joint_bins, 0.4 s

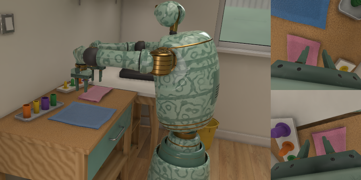R joints 93 20 -80 63 115 -112 -17, 636 -151 818, -3 0 -100, -100 -9 3, 42. L joints 103 13 -100 67 124 -97 -3, 607 74 817, -2 0 -100, 100 8 -2, 43. Torso joints 206. Base. Camera -233 1432 1361, 33 -89 -32, -93 -37 7

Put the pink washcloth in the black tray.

119 114 128 100 123 131 112 97 114 117 130 102 129 127 113 99 128 128 128 128
